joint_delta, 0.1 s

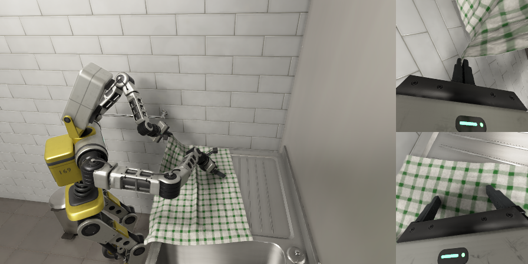R joints 81 38 -97 86 -136 55 -112, 631 -194 17, 67 -2 -74, -3 -100 0, 107. L joints 128 3 -122 114 -105 84 24, 457 61 154, 70 35 -61, -67 5 -74, 2. Torso joints 417. Camera 126 -1003 881, 36 76 -54, 89 -45 -3

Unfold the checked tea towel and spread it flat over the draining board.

R498500499497503497497500 L499500499497499499497498
